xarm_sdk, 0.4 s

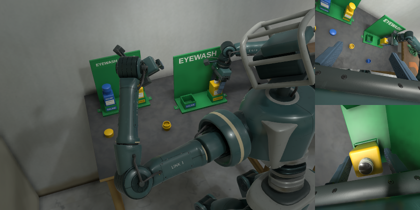R 471 -125 87, 4 21 -98, 97 -24 -1, 73. L 334 322 426, 57 -50 -65, -29 -86 41, 106. Base. Camera -393 670 997, 66 -35 -66, -51 -86 -6
right.set_servo_cartesian([470.9, -125.3, 86.7, -179.4, -12.1, 75.9])
right.set_gripper_position(561)
left.set_servo_cartesian([333.8, 321.8, 425.5, 147.6, -39.5, 3.6])
left.set_gripper_position(817)
base.move(0.0, 0.0, 0.0)

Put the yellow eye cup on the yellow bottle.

right.set_servo_cartesian([449.0, -148.7, 163.0, -179.6, -13.2, 69.1])
left.set_servo_cartesian([349.2, 298.5, 347.4, 154.9, -37.3, -7.0])
left.set_gripper_position(528)
base.move(-0.2, 0.0, 0.0)
